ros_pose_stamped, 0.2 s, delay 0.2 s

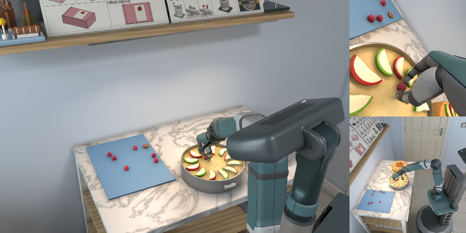R 487 -286 66, -4 -20 -98, 94 -34 3, 12, tips 15 28 125, 15 66 126, 7 43 74. Base. Camera -200 635 894, 59 -63 -50, -72 -69 1
pose: {position: {x: 0.4871, y: -0.2858, z: 0.0660}, orientation: {x: 0.816, y: 0.570, z: -0.074, w: 0.069}}
gripper: {position: 0.0117}
thumb: {thumb_x: 0.0148, thumb_y: 0.0276, thumb_z: 0.1246}
index: {index_x: 0.0154, index_y: 0.0656, index_z: 0.1258}
middle: {middle_x: 0.0065, middle_y: 0.0430, middle_z: 0.0738}
base: {forward: 0.0000, left: 0.0000, turn_left: 0.000}

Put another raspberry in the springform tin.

pose: {position: {x: 0.5210, y: -0.2610, z: 0.1011}, orientation: {x: 0.781, y: 0.614, z: -0.081, w: 0.083}}
gripper: {position: 0.0162}
thumb: {thumb_x: 0.0148, thumb_y: 0.0246, thumb_z: 0.1246}
index: {index_x: 0.0144, index_y: 0.0686, index_z: 0.1258}
middle: {middle_x: 0.0064, middle_y: 0.0431, middle_z: 0.0733}
base: {forward: 0.0002, left: 0.0000, turn_left: 0.000}
